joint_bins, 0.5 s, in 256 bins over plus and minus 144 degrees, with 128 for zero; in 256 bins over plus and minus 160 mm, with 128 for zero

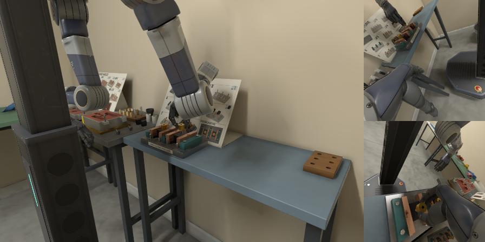R joints 14 26 -44 78 54 -105 -99, 355 -33 923, 0 0 -100, -72 70 0, 18, tips 14 30 124, 24 64 125, 6 62 125, -10 43 56, -22 42 50. L joints 78 -13 30 93 24 -115 -151, 53 322 837, 0 0 -100, -70 71 0, 96, tips 15 12 123, 21 -106 124, 4 -106 125, -13 -107 122, -28 -104 102. Torso joints 735. Base. Camera -251 -640 1203, 68 67 -30, 69 -72 -4

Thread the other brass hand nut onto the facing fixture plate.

128 128 128 127 127 129 128 10 128 128 128 128 128 128 128 128 128 128 128 128 128 128 128 128 128 128 128 128 128 128 255 128 128 128 128 128 128 128 128 128 128 128 128 128 128 128 128 128 128 128
